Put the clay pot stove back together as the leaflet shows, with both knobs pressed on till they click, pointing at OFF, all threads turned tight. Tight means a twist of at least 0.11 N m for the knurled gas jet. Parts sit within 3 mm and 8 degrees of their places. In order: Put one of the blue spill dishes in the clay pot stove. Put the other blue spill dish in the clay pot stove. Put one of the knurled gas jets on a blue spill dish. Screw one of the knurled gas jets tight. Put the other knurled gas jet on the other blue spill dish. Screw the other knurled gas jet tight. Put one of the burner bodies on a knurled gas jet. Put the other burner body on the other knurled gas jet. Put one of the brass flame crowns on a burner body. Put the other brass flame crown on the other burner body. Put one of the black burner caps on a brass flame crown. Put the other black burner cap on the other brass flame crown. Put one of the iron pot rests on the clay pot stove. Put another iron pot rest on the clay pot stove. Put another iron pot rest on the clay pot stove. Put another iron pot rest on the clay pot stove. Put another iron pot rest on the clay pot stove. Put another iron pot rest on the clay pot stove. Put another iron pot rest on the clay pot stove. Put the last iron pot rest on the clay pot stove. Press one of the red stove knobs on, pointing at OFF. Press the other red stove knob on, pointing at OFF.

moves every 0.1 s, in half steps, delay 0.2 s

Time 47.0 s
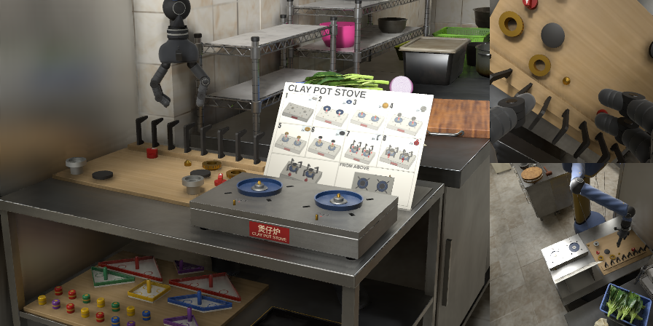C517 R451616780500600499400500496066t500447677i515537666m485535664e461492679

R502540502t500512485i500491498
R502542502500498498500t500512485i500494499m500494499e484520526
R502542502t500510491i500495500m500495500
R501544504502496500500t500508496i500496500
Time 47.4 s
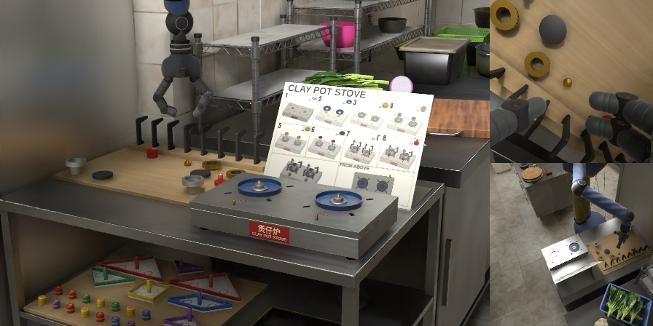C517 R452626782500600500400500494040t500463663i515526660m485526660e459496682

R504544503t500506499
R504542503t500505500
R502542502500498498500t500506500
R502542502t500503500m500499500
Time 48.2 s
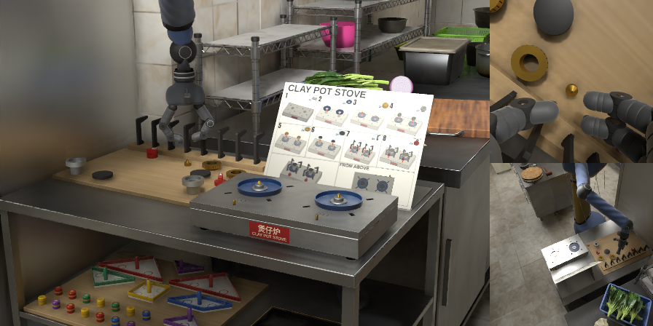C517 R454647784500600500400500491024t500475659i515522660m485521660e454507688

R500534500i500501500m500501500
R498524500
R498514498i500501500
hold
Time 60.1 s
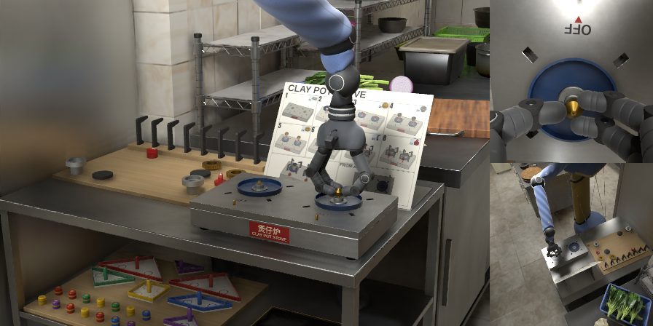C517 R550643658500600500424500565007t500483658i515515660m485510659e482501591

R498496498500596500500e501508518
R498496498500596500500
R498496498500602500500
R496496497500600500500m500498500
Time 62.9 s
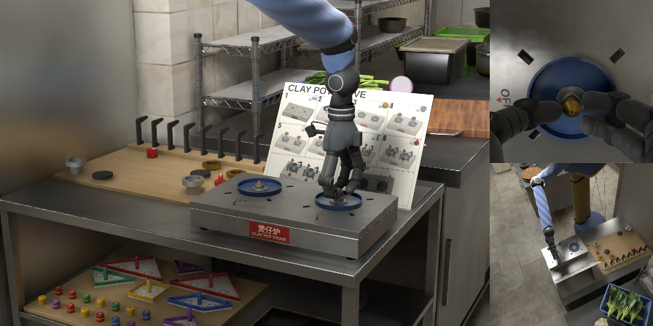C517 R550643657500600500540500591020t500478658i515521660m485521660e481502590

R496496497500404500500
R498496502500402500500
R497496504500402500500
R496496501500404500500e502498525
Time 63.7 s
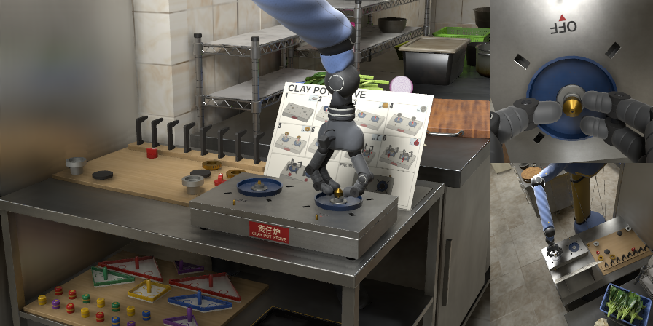C517 R551643658500600500413500549020t500478658i515521660m485521660e482499592

R496496501502404500500
R494496499500404500500e502502523
R494496499500404500500
R496494499500404500500
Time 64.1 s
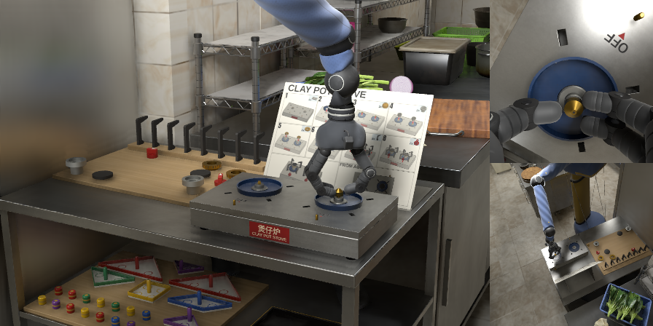C517 R550643659500600500402500478020t500478658i515521660m485521660e482498592

R495496495500402500500
R492496497500402500500
R494496497500404500500
R494496497502404500500t500504500i500495500m500496500e500504514
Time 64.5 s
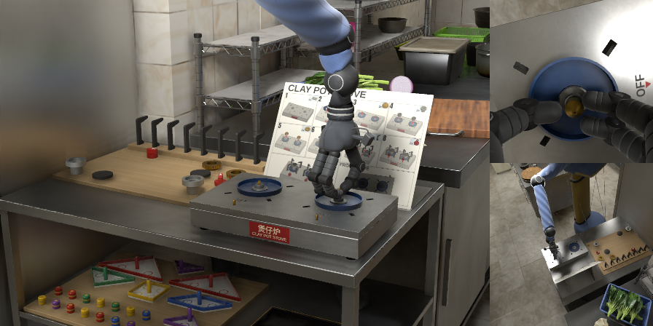C517 R549643658500600500450500414020t500478658i515521660m485521660e482497593

R494496497502404500500
R496496497500402500500t500504500m500496500
R497496493500402500500t500503500i500501500m500495500
R497496495500404500500t500498500i500501500
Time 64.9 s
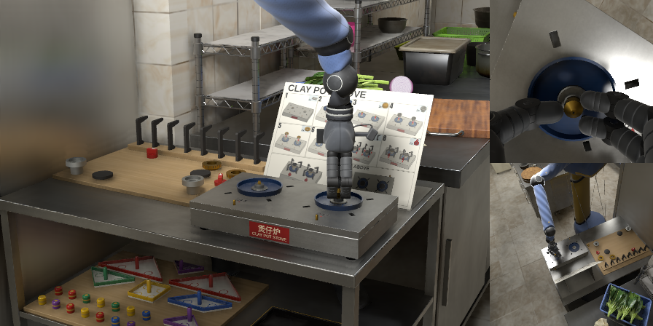C517 R549643658500600500511500401014t500481658i515518660m485518660e482497592

R497496495500418500500m500495500
R497496495500456500500m500495500
Rt500503499i500498499m500499500
Rt500506498i500496498m500499499
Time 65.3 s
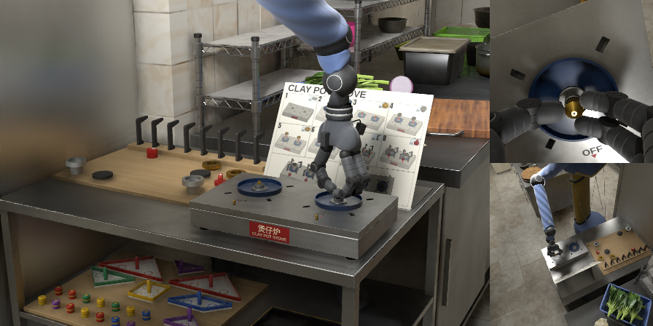C517 R549643658500600500569500428013t500480658i515518660m485512660e482496593

R498496500500500500500
Rt500504499i500497499m500499499
Rm500498499
R498496498500516500500t500504498i500497499m500497498
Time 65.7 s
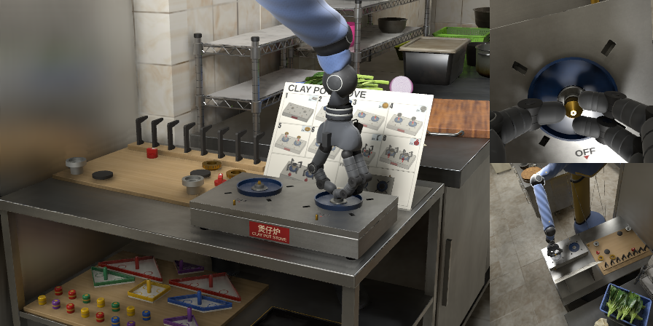C517 R549643658500600500570500428009t500483658i515516659m485512659e482496593

R498496500500552500500t500505498i500496499e499512516
R498496500500582500500t500506497m500496498
R498496500500592500500i500495498
R498498500500594500500t500506497
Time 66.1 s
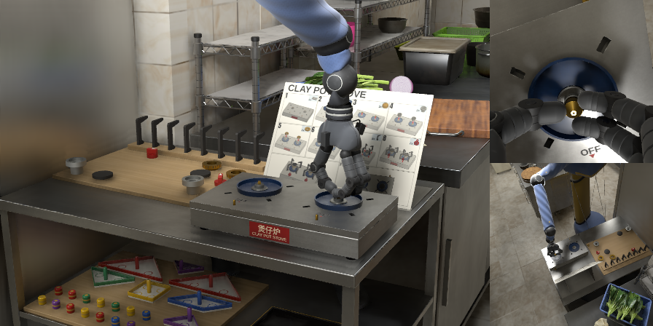C517 R549643658500600500549500413008t500483658i515516659m485512659e482497592

R498498500500594498500t500507497i500493498m500496499
R498496500500594498500
R498498500500594500500
R498498500500594500500
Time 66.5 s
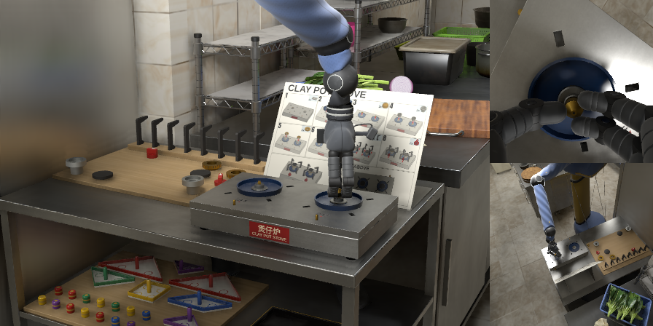C517 R549643658500600500481500402007t500484658i515516660m485511659e482497592

R498498500500596500500
R498498498500596500500
R498498498500596500500
R498498498500598498500
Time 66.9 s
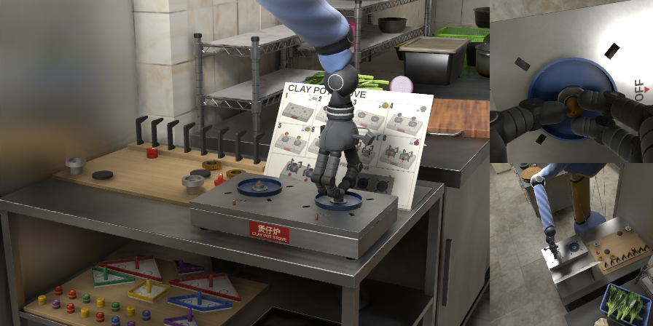C517 R550643658500600500421500439007t500484659i515516660m485510659e482497593

R498498498500598498500
R498498498500598500500t500507496i500493496m500497499
R498498498500598500500
R498498498500598498500e500514514
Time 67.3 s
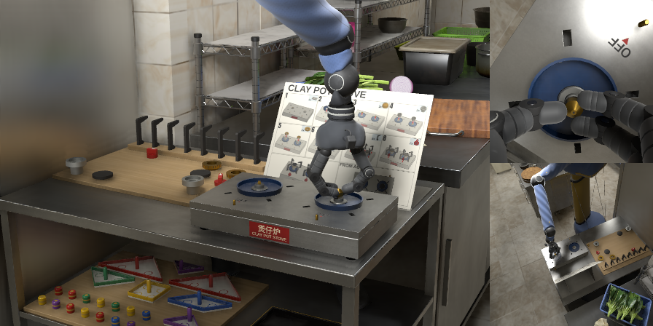C517 R550643658500600500401500517007t500484659i515516660m485510659e482497594

R498498498500600498500e497524506
R498498498500612498500
R498498498500628500500
R496498497500628500500
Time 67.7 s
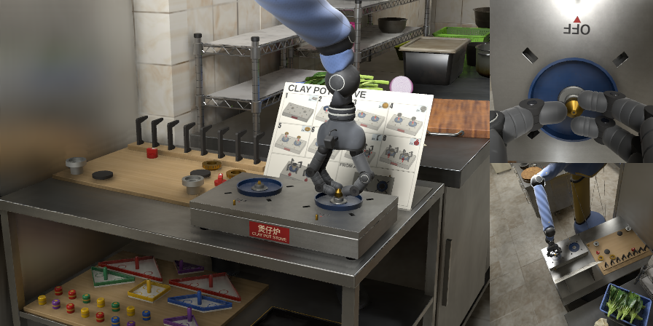C517 R550643658500600500422500562007t500484658i515516660m485510659e482499592

R496498497500618498500e500508512
R496498497500610498500
R496498497500608500500
R496498497500600500500m500498500e501510516
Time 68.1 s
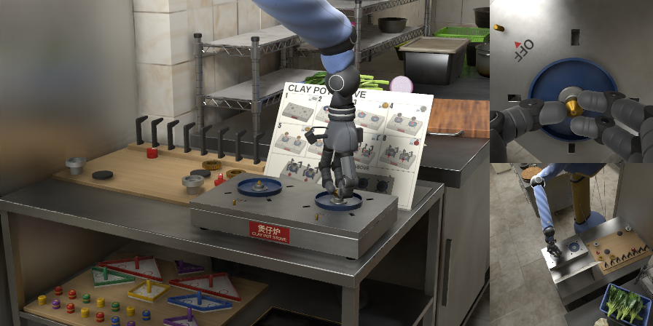C517 R550643657500600500507500600007t500484658i515516660m485510659e481501590

R496498499500598500500
R496496499500602500500
R496498499500600500500
R496498499500598500500e500504514
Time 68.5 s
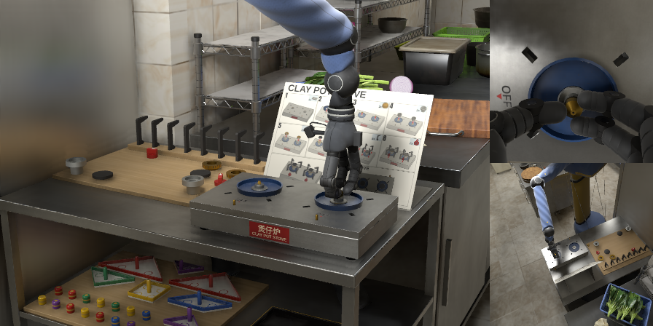C517 R550643657500600500567500574007t500483658i515516660m485510659e481504589

R496496499500598500500t500505498i500496498m500499500
R496496499500598500500t500501500i500499500m500499500e500508512
R496498499498590500500t500499500i500501500m500501500
R496498499500554500500t500498500i500503500m500503500
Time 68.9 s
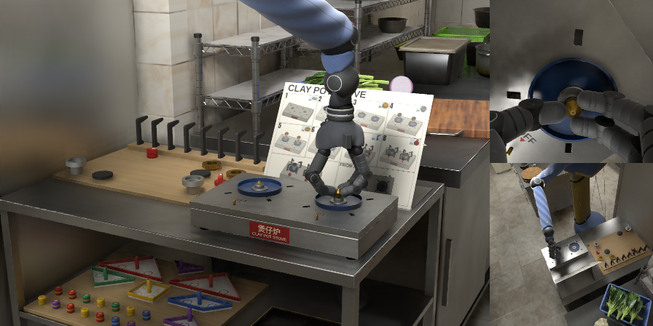C517 R549643657500600500600500500007t500483659i515515660m485510659e481506587

R496498499500518500500t500497499i500505500m500505500
Rt500496500i500506500m500509500
Rt500496500i500503500m500508501
Rt500497500
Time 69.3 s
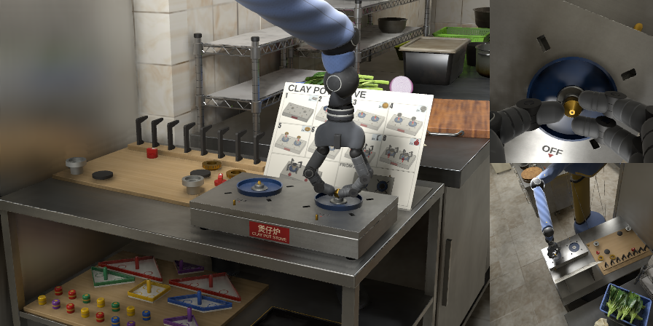C517 R549644657500600500597500476015t500479658i515520660m485514659e481507587

R494494497500478500500t500499500e501498516
R497494495500438500500t500501500
R497494495502412500500m500501500
R496496497500404500500
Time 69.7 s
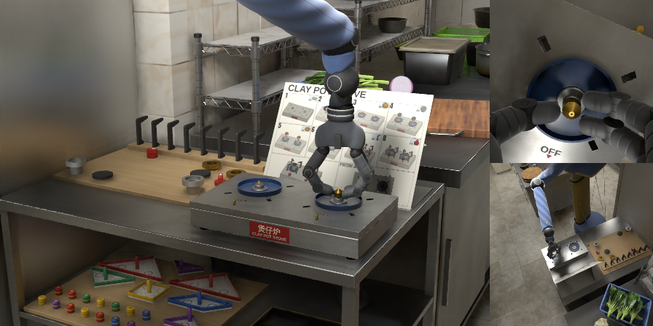C517 R549644657500600500599500489021t500476659i515521660m485520660e481507587

R498496498500402500500
R498496500500402500500
R499496496502404500500e503492521
R498496498502402500500
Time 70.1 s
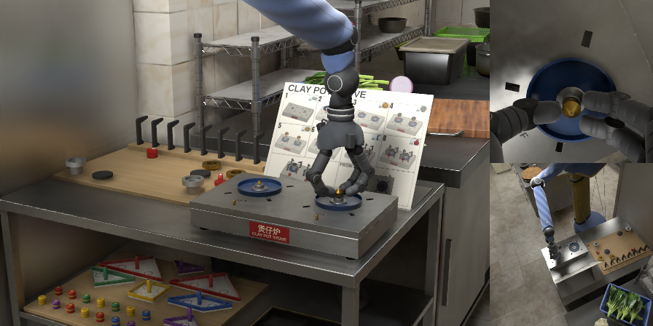C517 R550644657500600499576501565020t500478659i515521660m485520660e481503589

R498496498500402500500
R496496499500402500500
R498494500500404500500
R498496500500404500500e502496527
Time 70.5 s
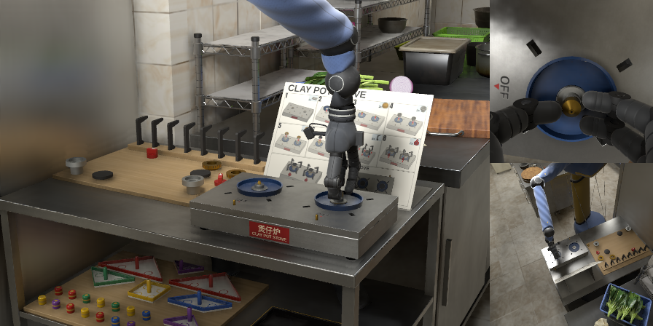C517 R550644657500600500522500598020t500478659i515521660m485520660e482501590

R498496500500404500500
R498494500502402500500
R496496499500402500500
R494496499500402500500
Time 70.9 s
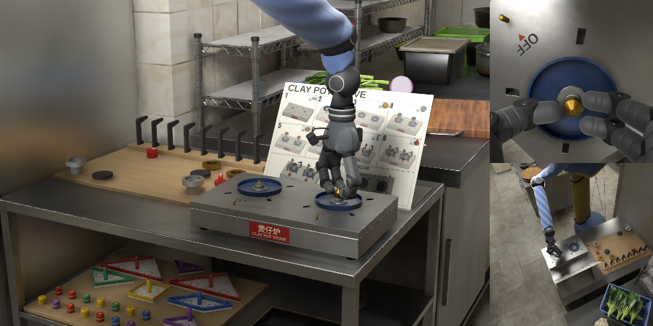C517 R551643658500600500443500582020t500478659i515521660m485520660e482500591

R494496501500404500500
R496496501502404500500
R496496501502402500500e501502520
R496496497500402500500
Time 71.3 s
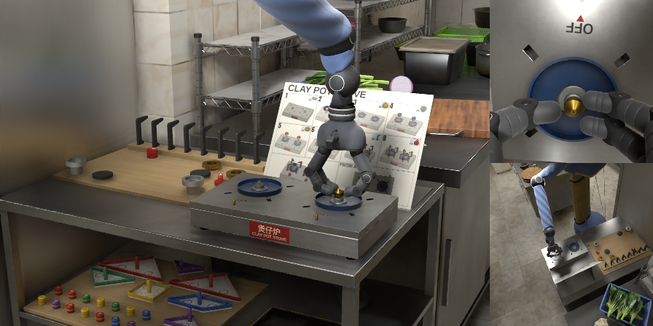C517 R550643659500600500403500523020t500478659i515521660m485520660e482498593

R496494499500404500500
R492496497500402500500
R492496499500402500500
R494496497500404500500
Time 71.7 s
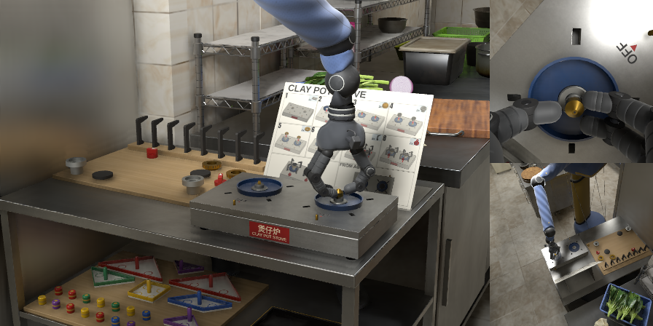C517 R550643659500600500409500459020t500478659i515521660m485520660e482498593

R494496497502404500500
R494496497502404500500e502504514
R494496497500402500500t500505500i500495500m500495500
R496496497500402500500
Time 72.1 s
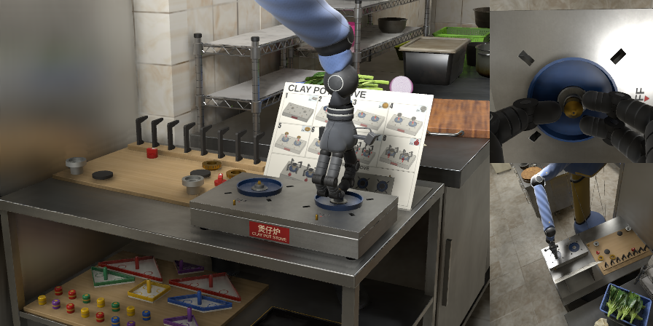C517 R549643658500600500459500409020t500478659i515521660m485520660e482497593

R495496495500404500500i500495500m500495500
R496496497502402500500t500500501i500495500m500495500
R497496495502402500500t500498500i500499500m500495500
R497496495500418500500i500500499m500495500e499506518
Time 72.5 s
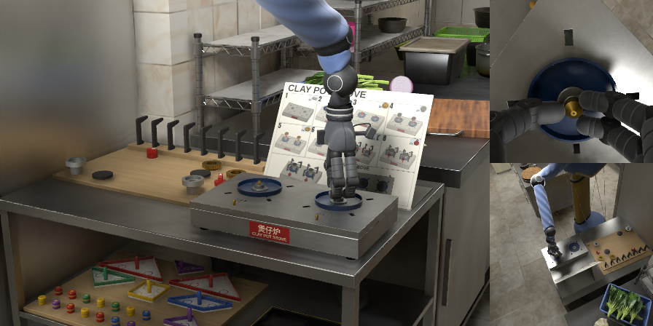C517 R549643658500600500540500408012t500482659i515517661m485515660e482496593

R496496497500456500500t500502498i500498498m500500499
Rt500506497i500495498m500499498
Rt500508496i500493497m500497497
Rt500505498i500495498m500498499
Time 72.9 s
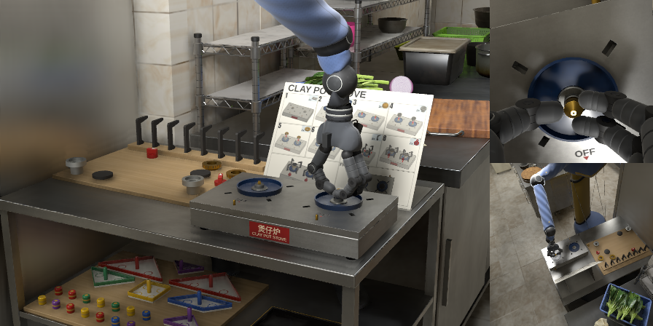C517 R549643658500600500572500430010t500482658i515516660m485512659e482496592

R496496497500516500500m500498499
R498496500500552500500i500494498
R498496500500582500500
R498496500500592500500t500505498m500497499
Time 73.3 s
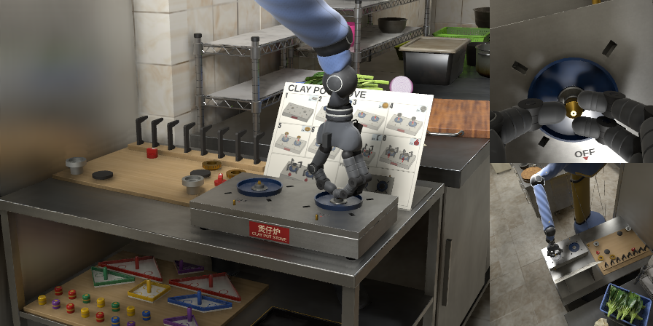C517 R549643658500600500564500423008t500483658i515516660m485512659e482497593

R498496500500594500500t500506497i500493497
R498496500500596500500m500496499e501508520
R498498500500596500500
R498496500500594500500t500507497i500492496
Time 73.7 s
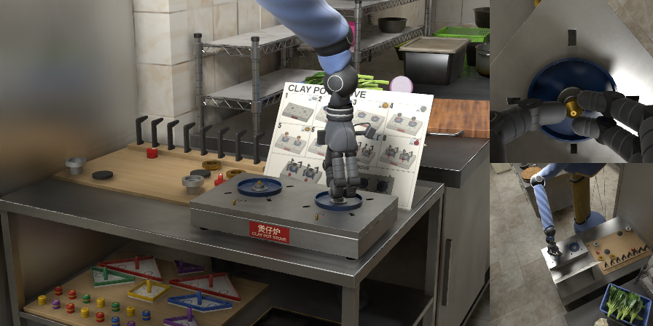C517 R549643658500600500491500400008t500483658i515515660m485511659e482497593

R498496500500594500500
R498498500500594498500e503508519
R498496500500594498500
R498496500500594500500
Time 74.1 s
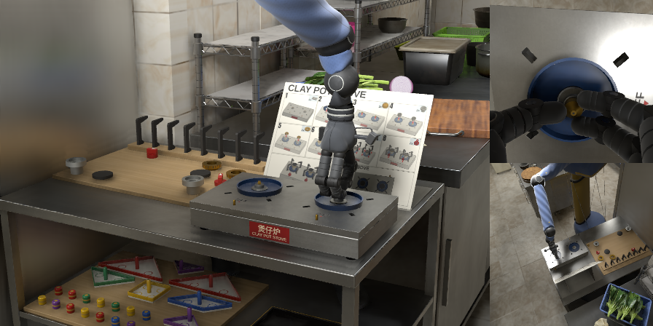C517 R550643658500600500428500430007t500483658i515515660m485511659e482498593

R498498500500594500500
R498498500500596500500e499506520
R498498498500594500500
R498496498500594500500
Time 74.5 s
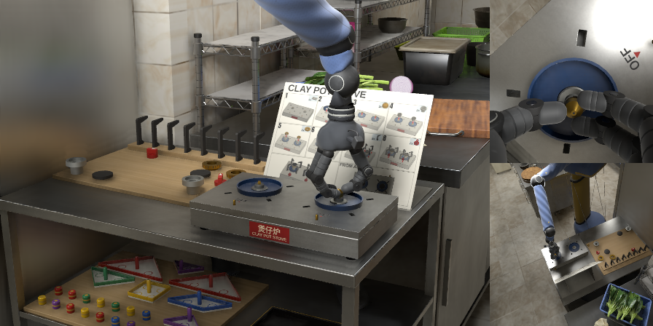C517 R550644658500600500400500495007t500483658i515515660m485511659e482498592

R498496498500594500500
R498498498500596500500e501508518
R498498498498596498500
R498496498498594498500
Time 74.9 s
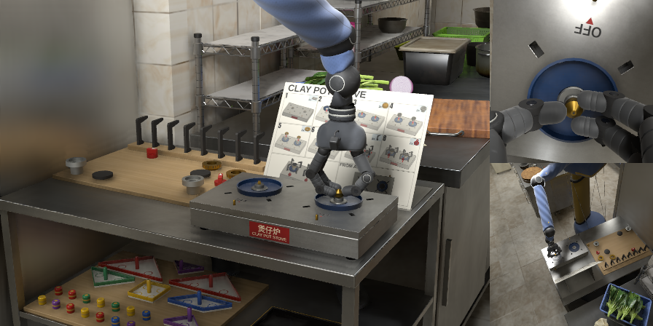C517 R550644658500600500416499554007t500483658i515515661m485511659e482499592

R498496498500594500500i500491495
R498498498500596500500e499506518
R498496498500598500500
R498496498500604498500
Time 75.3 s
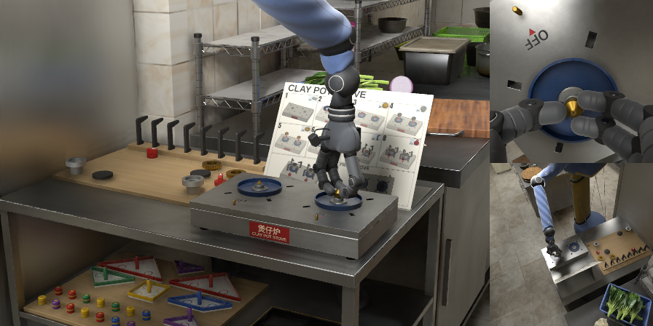C517 R550644657500600500479500598007t500483658i515515660m485511659e482501591

R498496498500602498500
R498496500500600500500e501506518
R496496499500600500500
R496496499500600500500i500491495m500498500
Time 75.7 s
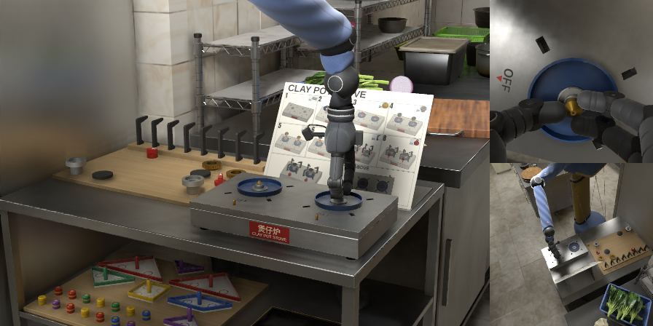C517 R550644657500600500552500585007t500483658i515515660m485510659e481503589

R496496497500598500500
R496496497500598500500t500506497i500492496m500499500e502510514
R496496499500598500500t500503499i500497498
R496496499500602500500t500499500i500501500m500500499
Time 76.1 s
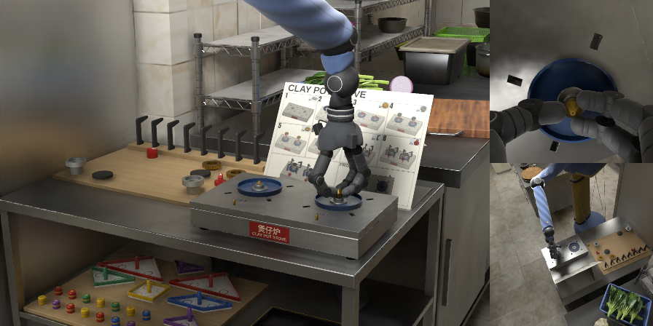C517 R549644657500600500593500536007t500483658i515515661m485510659e481505588

R496496499500576498500t500498500i500502500m500502500
R496498499500534498500t500497500i500504500m500504500
R496498497t500496500i500505500m500505500
Rt500496500m500509500
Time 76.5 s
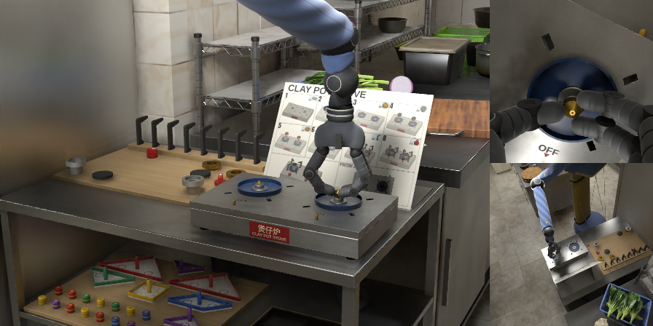C517 R549644657500600500597500476010t500481659i515516660m485511659e481507587

Rt500497500m500508501
Rt500500499m500505501
Rt500501500
R495494495
